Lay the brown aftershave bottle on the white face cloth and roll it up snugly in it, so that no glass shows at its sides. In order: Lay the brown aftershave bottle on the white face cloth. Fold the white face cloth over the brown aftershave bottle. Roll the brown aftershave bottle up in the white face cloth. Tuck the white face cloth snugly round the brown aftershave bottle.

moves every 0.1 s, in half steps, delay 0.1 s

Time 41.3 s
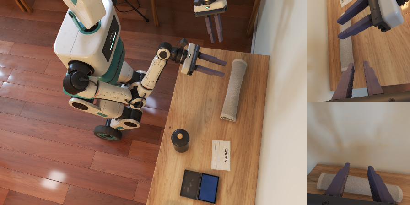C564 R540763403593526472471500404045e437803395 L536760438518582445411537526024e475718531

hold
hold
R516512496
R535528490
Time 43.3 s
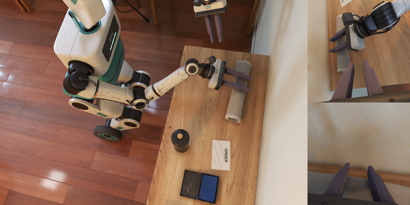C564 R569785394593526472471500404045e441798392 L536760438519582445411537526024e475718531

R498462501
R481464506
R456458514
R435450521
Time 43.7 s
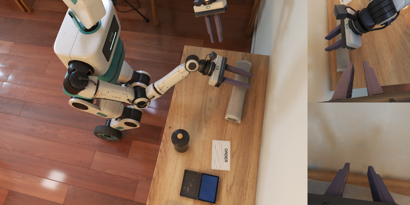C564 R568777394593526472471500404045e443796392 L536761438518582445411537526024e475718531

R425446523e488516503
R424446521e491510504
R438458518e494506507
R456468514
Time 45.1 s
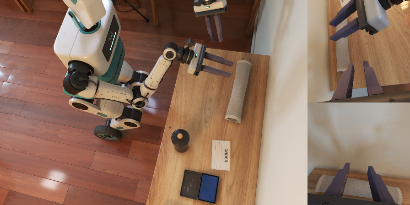C564 R547761401593526472471500404045e440799394 L536760438518582445411537526024e475718531

done
